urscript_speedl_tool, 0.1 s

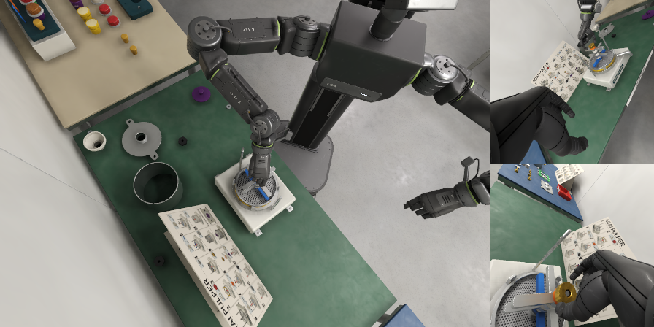R 115 859 287, 0 100 -1, -4 -1 -100, 26, tips 12 13 104, 13 66 105, 6 37 62, -9 34 56, -18 33 50. L 538 743 175, 0 100 0, 97 0 22, 22, tips 12 -15 104, 12 -63 105, 5 -36 62, -8 -34 55, -18 -33 50. Base. Camera 1844, 7 93 36, 100 -7 0

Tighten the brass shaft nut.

speedl(in_tool([0.004, 0.001, -0.172, 0.00, 0.00, 0.00]), a=5) # right
rq_move(174) # right
set_thumb([0.000, 0.000, 0.000]) # right
set_index([0.000, 0.000, 0.000]) # right
set_middle([0.000, 0.000, 0.000]) # right
set_ring([0.000, 0.000, 0.000]) # right
set_little([0.000, 0.000, 0.000]) # right
speedl(in_tool([0.000, 0.000, 0.000, 0.00, 0.00, 0.00]), a=5) # left
rq_move(184) # left
set_thumb([0.000, 0.000, 0.000]) # left
set_index([0.000, 0.000, 0.000]) # left
set_middle([0.000, 0.000, 0.000]) # left
set_ring([0.000, 0.000, 0.000]) # left
set_little([0.000, 0.000, 0.000]) # left
set_base([0.000, 0.000, 0.00])
